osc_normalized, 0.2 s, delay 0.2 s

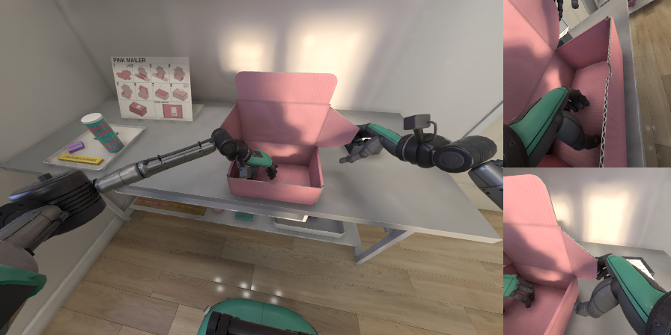R 562 -174 939, 18 62 -76, 98 -5 19, 63, tips 15 9 124, 21 88 125, 4 86 126, -13 86 122, -28 88 109. L 529 58 797, 1 0 -100, -54 84 0, 62, tips 14 -8 124, 21 -85 125, 4 -85 125, -13 -86 122, -28 -88 110. Base. Head 10 38. Camera 153 15 1264, 67 14 -73, 17 -98 -3

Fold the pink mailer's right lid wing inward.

[-0.069, 0.126, -0.008, -0.012, -0.001, 0.060, -0.28, 0.000, 0.000, 0.000, 0.000, -0.008, -0.001, 0.000, 0.000, 0.000, 0.000, 0.000, 0.000, 0.000, 0.000, 0.000, 0.000, 0.000, 0.000, 0.000, 0.000, 0.000, -0.31, 0.006, 0.001, -0.003, 0.000, 0.000, 0.000, 0.000, 0.000, 0.000, 0.000, 0.000, 0.000, 0.000, 0.000, 0.000, 0.000, 0.000, 0.000, 0.000, 0.000]
